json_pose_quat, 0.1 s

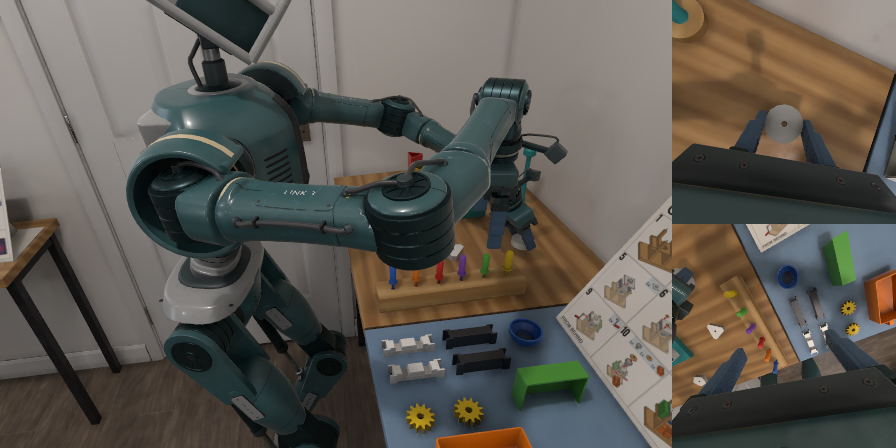R 484 -68 250, 0 0 -100, 0 -100 0, 110. L 628 172 52, 42 16 -89, 36 -93 0, 49. Base. Camera 324 -721 660, -13 84 -53, 99 11 -7
{"right": {"position": [0.484, -0.068, 0.250], "rotation": [0.000, -1.000, 0.000, 0.000], "gripper": 0.110}, "left": {"position": [0.628, 0.172, 0.052], "rotation": [0.042, -0.956, -0.180, -0.227], "gripper": 0.049}, "base": [0.000, 0.000, 0.000]}

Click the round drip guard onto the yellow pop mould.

{"right": {"position": [0.483, -0.068, 0.251]}, "left": {"position": [0.601, 0.207, 0.079], "rotation": [0.053, -0.945, -0.243, -0.212], "gripper": 0.039}}
